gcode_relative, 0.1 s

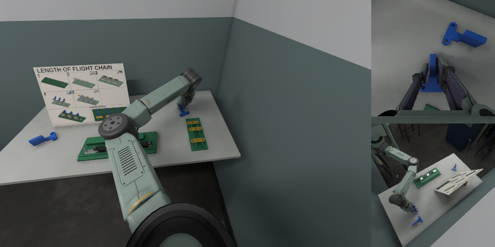R 886 -33 35, 40 19 -90, 43 -90 0, 22. Base. Camera 237 -7 533, 70 -6 -71, -8 -100 0

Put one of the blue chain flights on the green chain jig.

G91 G1 X0.0 Y0.0 Z0.0 A0.0 B0.0 C0.0 S0.0
